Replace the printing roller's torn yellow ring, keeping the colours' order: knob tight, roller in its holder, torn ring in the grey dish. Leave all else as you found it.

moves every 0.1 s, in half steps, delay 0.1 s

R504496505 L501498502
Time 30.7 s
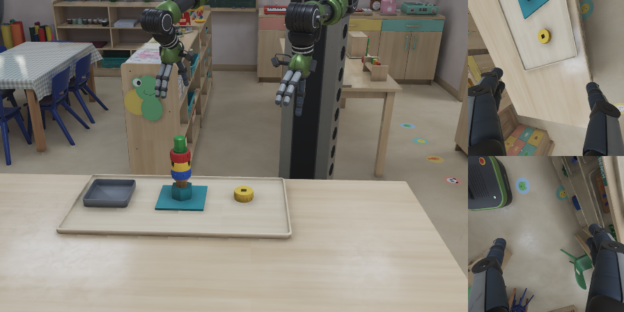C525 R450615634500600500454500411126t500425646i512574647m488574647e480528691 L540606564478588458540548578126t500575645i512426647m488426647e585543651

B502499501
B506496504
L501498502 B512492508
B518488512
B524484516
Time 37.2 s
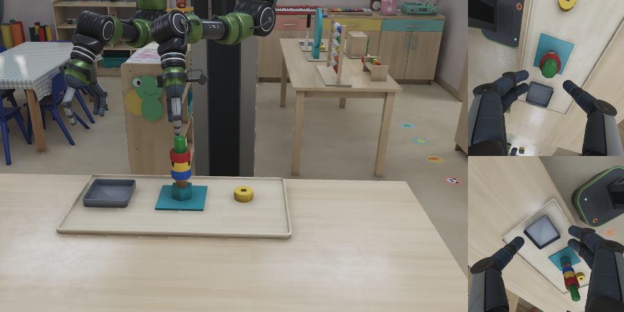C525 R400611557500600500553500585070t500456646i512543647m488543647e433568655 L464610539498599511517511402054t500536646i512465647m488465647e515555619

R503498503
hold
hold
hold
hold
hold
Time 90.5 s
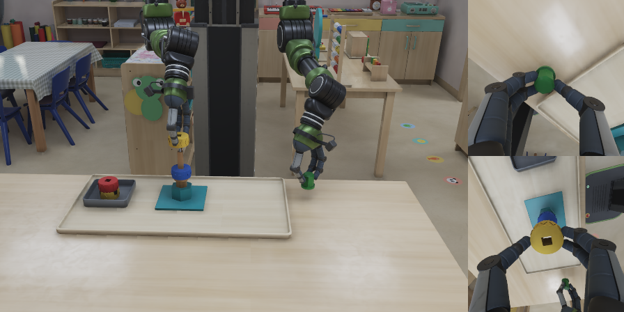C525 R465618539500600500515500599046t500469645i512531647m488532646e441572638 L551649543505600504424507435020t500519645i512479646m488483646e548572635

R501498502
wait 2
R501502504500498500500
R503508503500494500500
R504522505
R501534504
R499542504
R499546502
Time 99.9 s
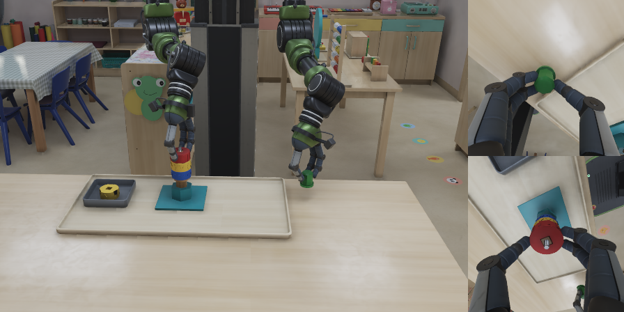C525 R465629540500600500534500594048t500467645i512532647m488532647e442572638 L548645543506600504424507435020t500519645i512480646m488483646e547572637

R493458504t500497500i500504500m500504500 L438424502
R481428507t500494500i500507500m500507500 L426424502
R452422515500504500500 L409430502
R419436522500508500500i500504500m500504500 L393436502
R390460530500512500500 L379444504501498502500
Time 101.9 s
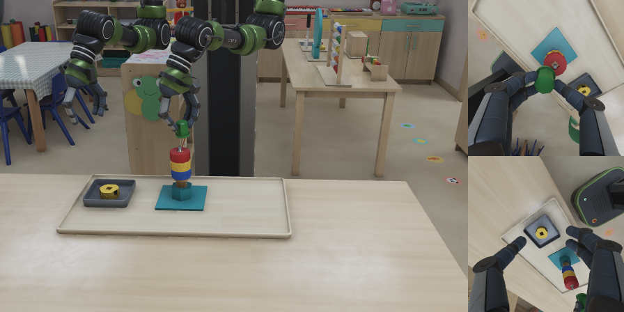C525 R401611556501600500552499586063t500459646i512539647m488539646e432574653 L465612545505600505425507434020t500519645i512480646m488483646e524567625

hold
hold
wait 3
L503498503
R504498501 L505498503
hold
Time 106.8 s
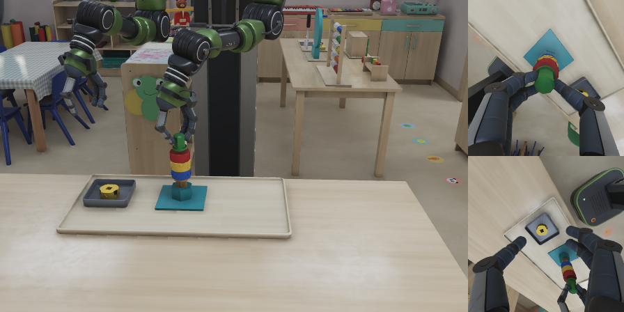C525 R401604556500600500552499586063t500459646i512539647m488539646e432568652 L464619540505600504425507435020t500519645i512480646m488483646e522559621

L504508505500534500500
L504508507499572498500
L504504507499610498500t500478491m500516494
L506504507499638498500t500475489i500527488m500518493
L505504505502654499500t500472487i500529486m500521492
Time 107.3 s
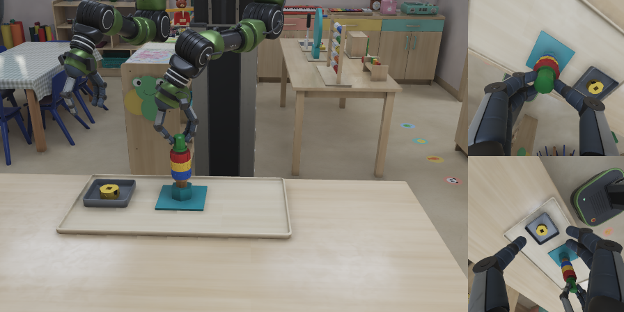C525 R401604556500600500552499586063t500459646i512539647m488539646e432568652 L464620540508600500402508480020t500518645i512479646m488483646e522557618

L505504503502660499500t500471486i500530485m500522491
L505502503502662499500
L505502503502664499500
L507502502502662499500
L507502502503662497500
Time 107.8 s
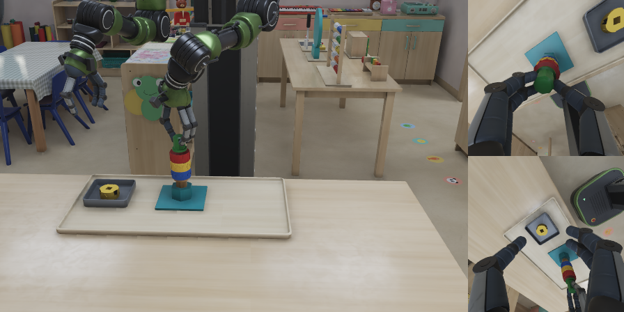C525 R401604556500600500552499586063t500459646i512539647m488539646e432568652 L465620540504600493438508578020t500518644i512479646m488483646e515548604

L506502500501662498500
L504502501501662498500
L504502501501662498500
L504502501501662496500
L504502501499664496500
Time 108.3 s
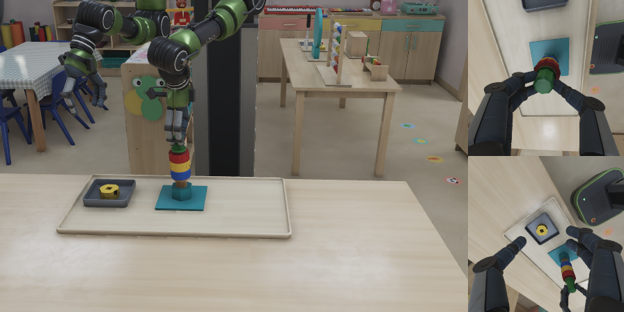C525 R401604556500600500552499586063t500459646i512539647m488539646e432568652 L465620540496600493543508590020t500517644i512479646m488483646e505535596

L502502499499664496500
L502502499499664498500
L500504500499662498500
L500504500498662499500
L500504500498662499500
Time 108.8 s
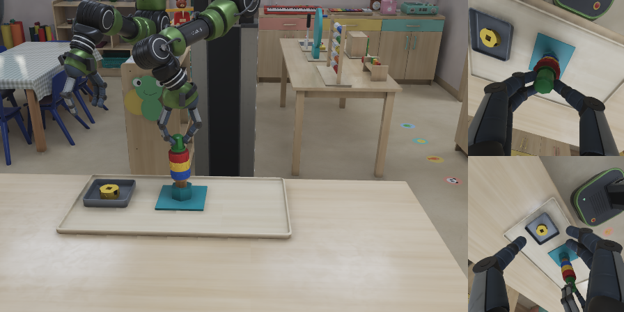C525 R401604556500600500552499586063t500459646i512539647m488539646e432568652 L465620539493600501600507500020t500517644i512479646m488483646e504542604

L501502502498664499500
L499502502498664499500
L499504504498664501500
L499504504498662501500
L501502504498656501500
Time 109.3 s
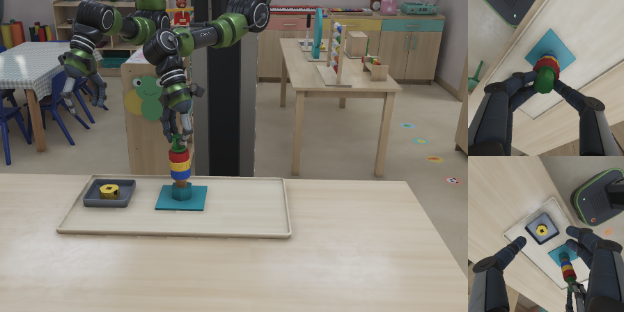C525 R401604556500600500552499586063t500459646i512539647m488539646e432568652 L464620539497600507543508410020t500517644i512479646m488483646e513554617

L503502503496616501500
L502502501496568501500
Lt500472487i500531485m500523490
hold
hold
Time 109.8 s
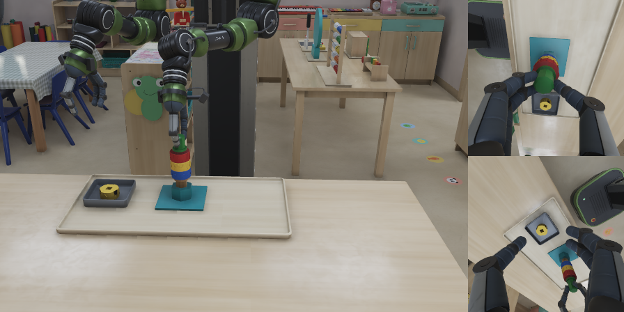C525 R401604556500600500552499586063t500459646i512539647m488539646e432568652 L464620539501600506493506400020t500518645i512479646m488483646e518558622

hold
L505502503t500484494i500518493m500513495
L507502502502496501500t500498500i500502500m500501500
L507502502500486500500t500501500i500499500m500499500
L507502502500468500500t500502500i500497500m500497500
L505504503500428500500t500503500i500497500m500497500
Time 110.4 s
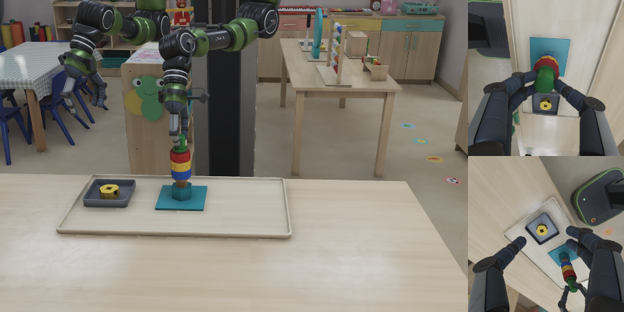C525 R401604556500600500552499586063t500459646i512539647m488539646e432568652 L464620539500600506497506400023t500520645i512477647m488481646e518558621

L505502505501388502500t500506500i500494500m500493500
L503500503501356502500t500508500m500493500
L502496501498344501500i500498500m500495500
L504496501499340498500t500503500i500501500
L504496501499340498500
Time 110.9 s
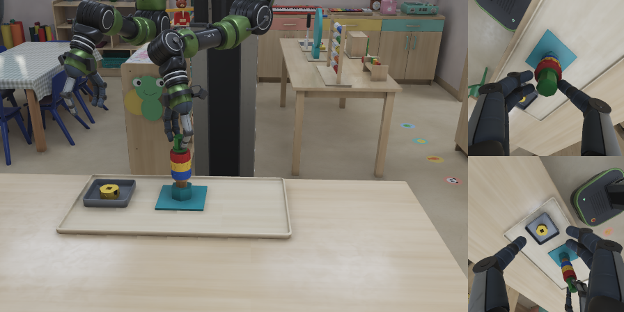C525 R401604556500600500552499586063t500459646i512539647m488539646e432568652 L465621540494600505571508430038t500528645i512472647m488474646e510551614

L505496503499338498500i500501500
L505496503499338498500
L505496503500338500500
L504496505500340500500
L504496505500340500500
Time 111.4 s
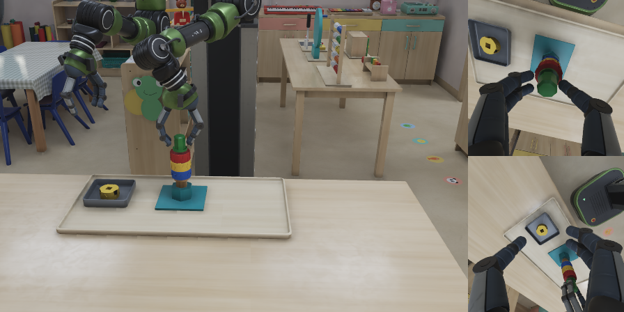C525 R401604556500600500552499586063t500459646i512539647m488539646e432568652 L464621540493600497594508533038t500529645i512473646m488473646e503538601

L504496505502340499500
L503498503502338499500
L501498504501338502500
L501498504501338502500
L501498504501340502500
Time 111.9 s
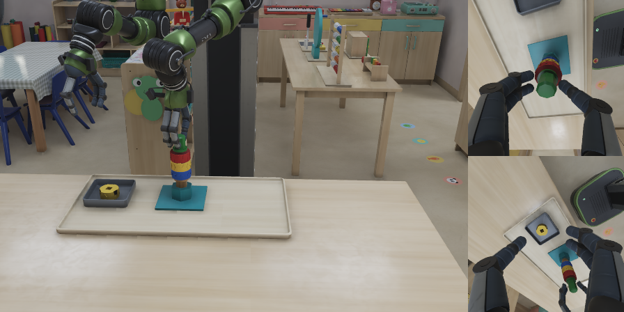C525 R401604556500600500552499586063t500459646i512539647m488539646e433568652 L464621540500600491511509599038t500529645i512473646m488473646e508539597

L501496504501340504500
L501498504501340504500
L501498504501338504500
L501498504501338502500
L501498502499338502500
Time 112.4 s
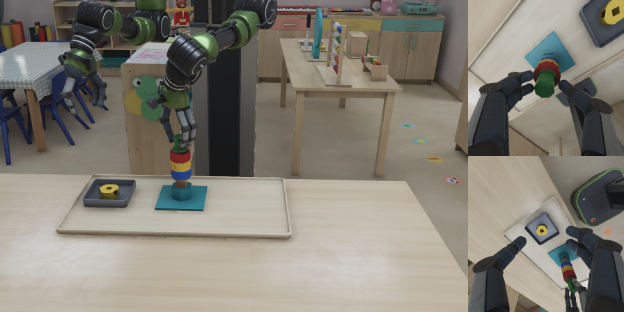C525 R401604556500600500552499586063t500459646i512539647m488539646e432568652 L464621540507600495416508553038t500529645i512473646m488473646e518551609

L501498502499340502500
L501498502499344502500
L501498502499352502500
L500498500497390503500
L498498501497434503500
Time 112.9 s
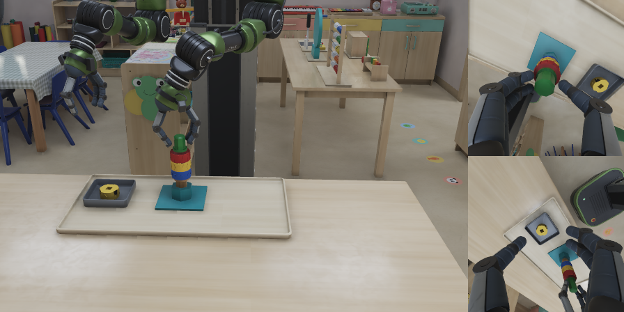C525 R401604556500600500552499586063t500459646i512539647m488539646e432568652 L465621540507600504414508450038t500529645i512473646m488473646e522558620

hold
hold
hold
hold
L503498503500502500500t500496500i500505500m500505500
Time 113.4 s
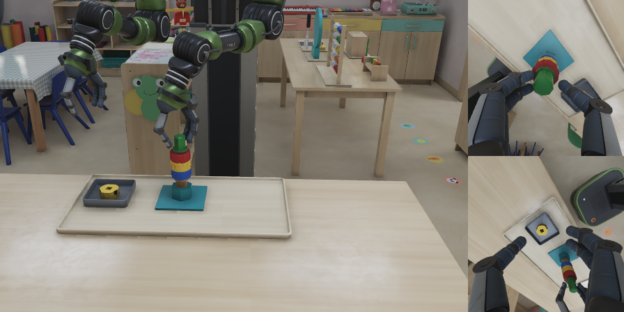C525 R401604556500600500552499586063t500459646i512539647m488539646e432568652 L464621539505600504425507434038t500529645i512473646m488473646e522559621

L503498503500504500500
Lt500496500i500505500
L502498501500504500500t500496500i500505500m500505500
L502500501500504500500t500496500i500505500m500505500
L501498502500506500500t500496500i500505500
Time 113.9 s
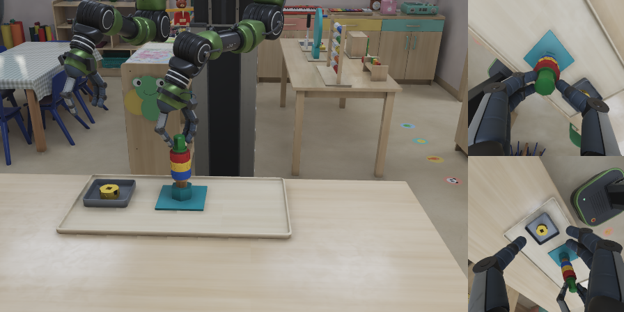C525 R401604556500600500552499586063t500459646i512539647m488539646e432568652 L464621539506600504423507436026t500523645i512479647m488480646e522559621

L501498502500512500500t500501500i500501500m500500501
L501498502500528500500t500488496i500509497m500508497
L503500503500566500500t500476489i500519492m500518492
L501500504500604500500t500468483i500526488m500525488
L501498504500636500500t500471484m500524489
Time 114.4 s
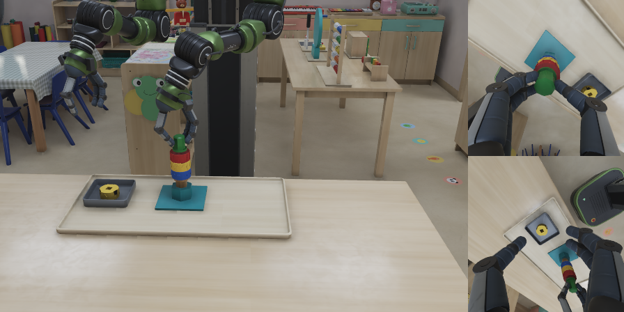C525 R401604556500600500552499586063t500459646i512539647m488539646e432568652 L465621540507600502408508461021t500519644i512481646m488482646e522558619

L499498502500652500500t500471485i500526488
L501496502501660502500t500472486i500527488
L501496502502662501500
L501496504502662501500
L501496504502662499500
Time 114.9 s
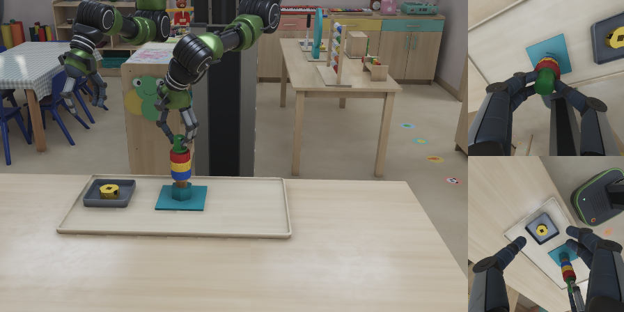C525 R401604556500600500552499586063t500459646i512539647m488539646e432568652 L465621540506600494423509563020t500519643i512481646m488482646e517550607

L503496503502662499500
L503496503502662499500
L503496503503662497500
L503496503501662498500
L503496503501662496500
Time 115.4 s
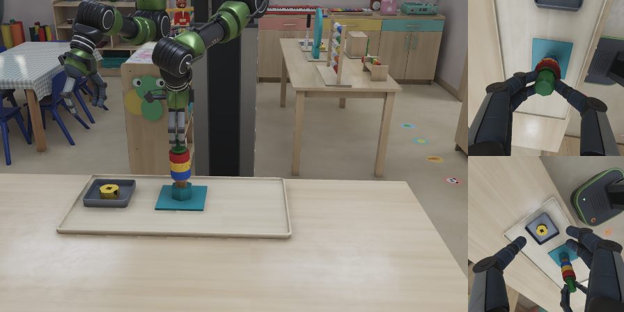C525 R401604556500600500552499586063t500459646i512539647m488539646e432568652 L465621540497600492523508597020t500519643i512481646m488482646e507537596

L505496503501662496500
L504496501499662496500
L504498501499662496500
L504498501499662496500
L504498501497662497500
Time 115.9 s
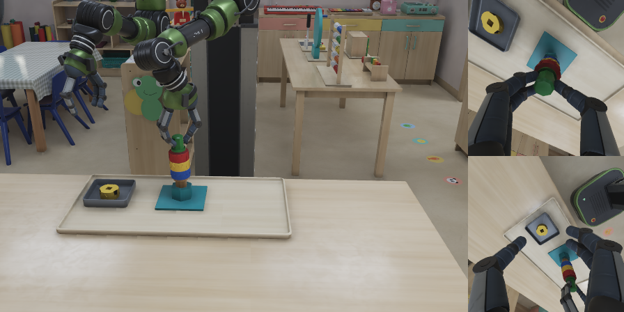C525 R401604556500600500552499586063t500459646i512539647m488539646e432568652 L465621540492600499597508522020t500519643i512480646m488482646e503540602

L504498499498662499500
L504498499498664499500
L502496499498664499500
L502498499496664499500
L502498499496662499500
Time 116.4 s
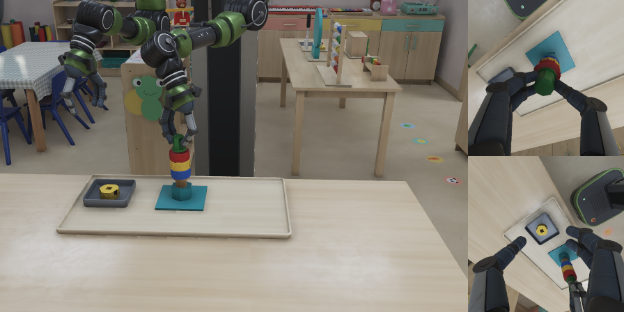C525 R401604556500600500552499586063t500459646i512539647m488539646e432568652 L465621540495600507562509422020t500519643i512480646m488482646e511553616

L501496498496656501500
L501496498494616502500
L501496498494568502500
Lt500474488i500526488m500523490
Lt500480492i500522491m500519493
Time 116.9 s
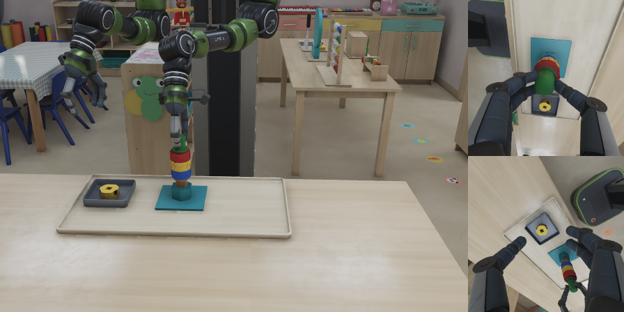C525 R401604556500600500552499586063t500459646i512539647m488539646e432568652 L465621540501600507493507400020t500519644i512481646m488482646e518558622

Lt500482493i500520492m500517493
Lt500481493
Lt500480492
Lt500489496i500511496m500509497
L502498501500498500500t500499500i500501500m500501500
L502498501500492500500t500501500i500499500m500499500
L502498501500480500500t500502500i500497500m500498500
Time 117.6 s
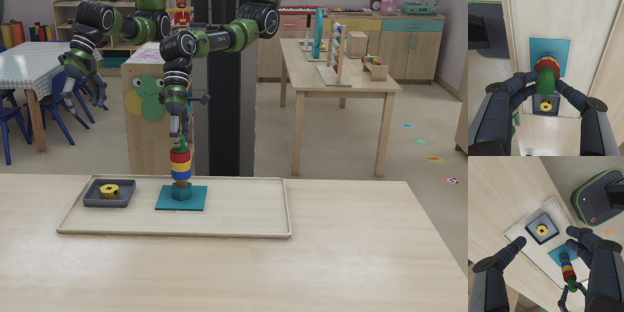C525 R401604556500600500552499586063t500459646i512539647m488539646e432568652 L465621539501600506494506400024t500522645i512480647m488481646e518558622

L503498503500454500500t500503500i500497500m500497500
L503498503501412502500t500505500i500495500m500493500
L503498503501374502500t500506500i500495500
L503498503500350500500t500503501
L502498501498342501500
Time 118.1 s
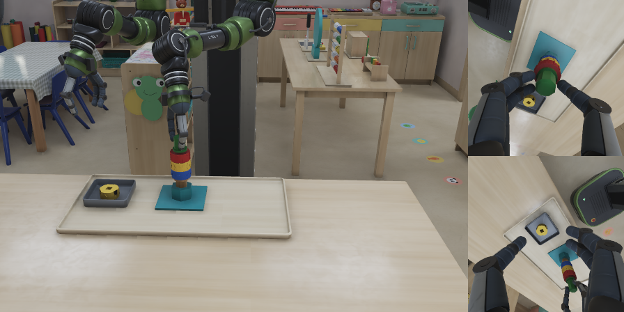C525 R401604556500600500552499586063t500459646i512539647m488539646e432568652 L465621540496600506552508415036t500528645i512474647m488474646e513554618

L502498501498340499500m500499500
L505498503499340498500
L505496503500340500500
L505496503500338500500
L505496505500338500500
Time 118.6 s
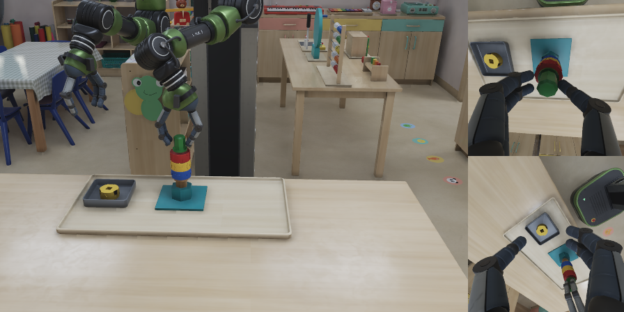C525 R401604556500600500552499586063t500459646i512539647m488539646e432568652 L465622540492600498599508509037t500527646i512473647m488474646e504542605

L504496505502340499500
L504496505502340499500
L501496504502340499500
L503496503502338499500
L501498504501338502500
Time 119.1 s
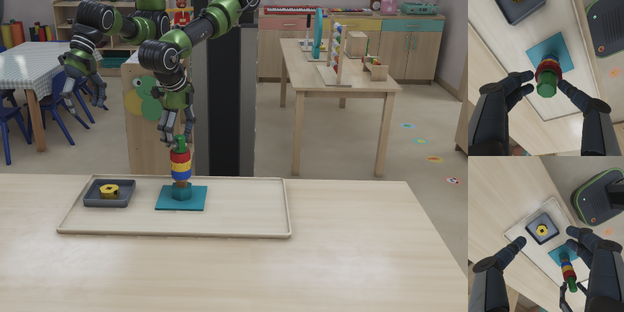C525 R401604556500600500552499586063t500459646i512539647m488539646e433568652 L464621540498600492535508593037t500527646i512473647m488474646e505535596

L501498504501338502500
L501498504501340502500
L501496504501340504500
L501498504501340504500
L501498504499338504500t500501500
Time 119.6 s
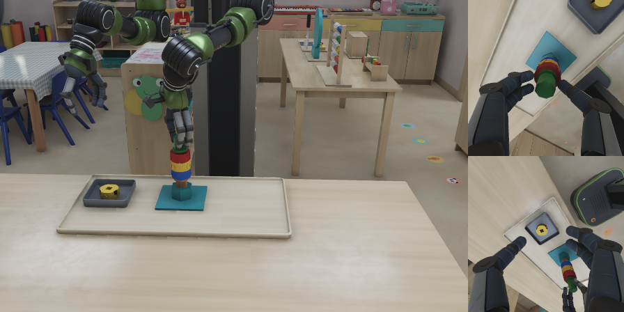C525 R401604556500600500552499586063t500459646i512539647m488539646e432568652 L464621539506600494432508572037t500527646i512473647m488474646e515547604

L501498504499338502500
L501498502499338502500
L501498502499342502500
L501498502499346502500
L500496500497364505500
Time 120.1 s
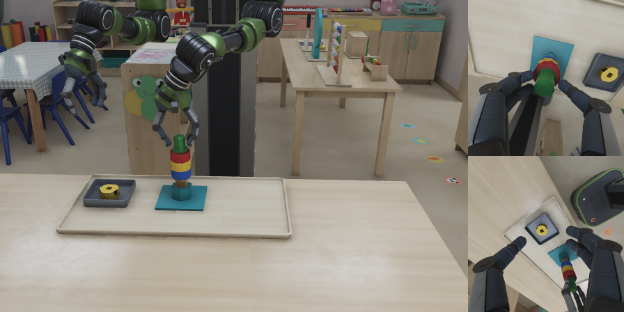C525 R401604556500600500552499586063t500459646i512539647m488539646e432568652 L465621540508600502405509471038t500528646i512473647m488474646e522557618

L500496500497406505500
hold
hold
L501500502
hold
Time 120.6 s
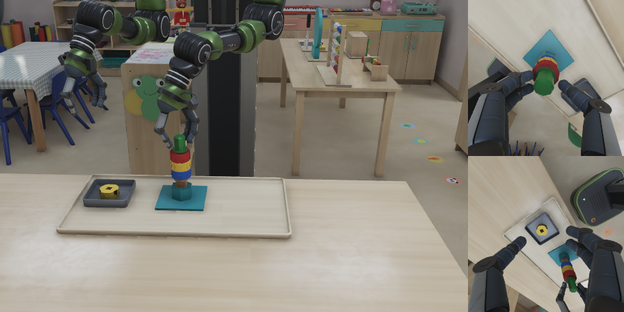C525 R401604556500600500552499586063t500459646i512539647m488539646e432568652 L464621539505600504425506435038t500528646i512473647m488474646e522559621

Lt500498500i500502500m500501500
Lt500495500i500505500m500505500
L503498503500502500500t500495500
Lt500495500i500505500
L503498503500504500500t500495500i500505500m500504500
L502498501500504500500t500495500i500505500m500504500
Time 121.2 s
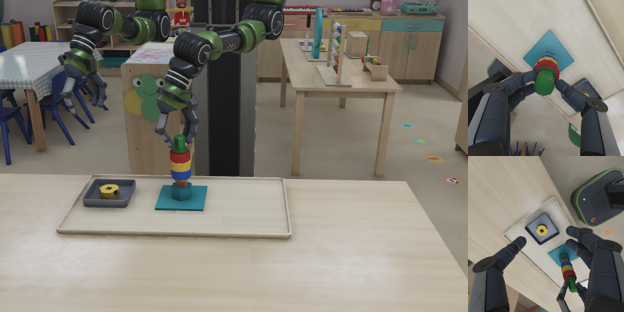C525 R401604556500600500552499586063t500459646i512539647m488539646e432568652 L464621540505600504424506436027t500522646i512478647m488479646e522559621

L501498502500504500500t500495500i500500499m500504500
L501498502500510500500t500497499i500502499m500501500
L501500502500520500500t500485494i500513496m500511497
L503500503499554498500t500474487i500523492m500520492
L503498503499594498500t500476488i500522492
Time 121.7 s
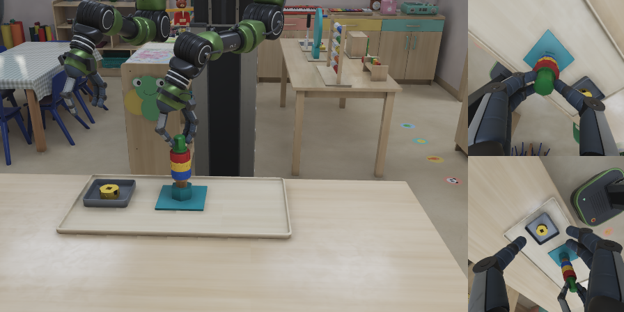C525 R401604556500600500552499586063t500459646i512539647m488539646e432568652 L464621540506600503417507445021t500519645i512479646m488481647e522558620

L501498504500630500500t500477489
L501498504502650499500t500476489i500522492m500520492
L501498504502658501500t500473486i500525490m500523490
L501498504502660501500t500471484i500527489m500525489
L501498504502662501500t500470484i500528488
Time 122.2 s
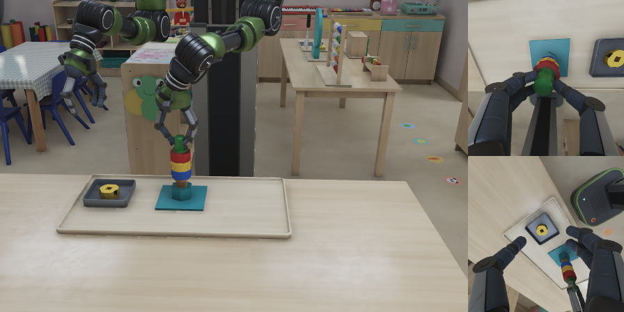C525 R401604556500600500552499586063t500459646i512539647m488539646e432568652 L465622540508600496408509538020t500518644i512479646m488481646e519552610

L503498503502662501500
L503498503502662499500
L503496503502662499500
L503496503501662498500
L505496503501662498500
